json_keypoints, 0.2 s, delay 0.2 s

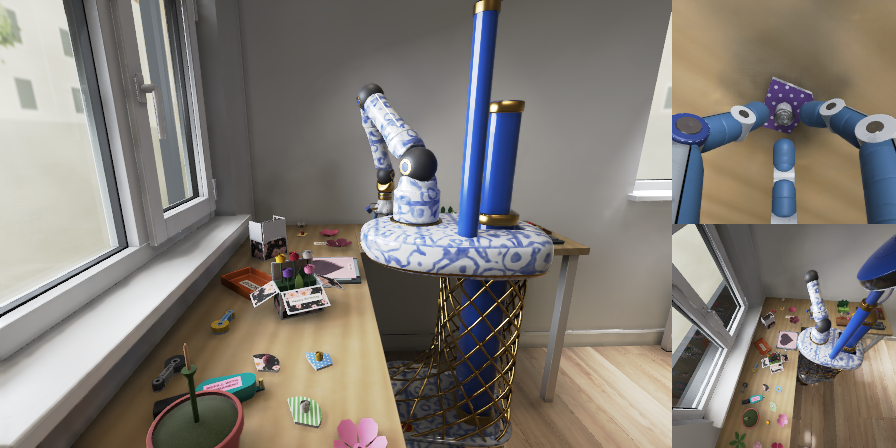R 150 -355 36, 0 0 -100, 21 -98 0, 27, tips 0 -22 146, 19 11 146, -19 11 146. Base. Camera 176 1044 445, 13 -96 -26, -99 -13 -2
{"arm": {"points": [149.3, -355.1, 155.6, 144.8, -331.9, 35.6, 154.7, -378.0, 35.5], "thumb": [0.0, -21.6, 146.4], "index": [18.7, 11.0, 146.3], "middle": [-18.6, 10.8, 146.2]}, "base": [0.0, 0.0, 0.000]}

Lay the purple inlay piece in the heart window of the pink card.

{"arm": {"points": [149.3, -354.1, 140.7, 144.4, -331.5, 20.6, 154.4, -377.9, 20.9], "thumb": [0.0, -21.8, 146.4], "index": [19.1, 10.7, 146.0], "middle": [-18.9, 10.9, 146.1]}}
